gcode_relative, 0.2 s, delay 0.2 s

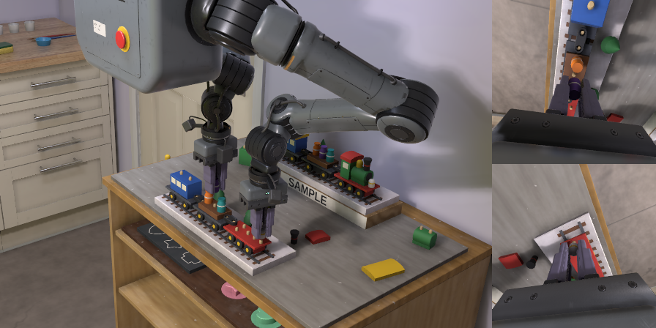R 169 -176 101, 0 0 -100, -97 25 0, 16. L 168 1 139, 0 0 -100, 100 0 0, 20. Base. Camera -677 -1137 871, 58 70 -43, 78 -62 4

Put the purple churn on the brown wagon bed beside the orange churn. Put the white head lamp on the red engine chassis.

T1 G91 G1 X0.1 Y0.1 Z-5.2 A0.0 B0.0 C0.0 S11.6
T2 G91 G1 X0.6 Y0.4 Z-11.2 A0.0 B0.0 C0.0 S14.3
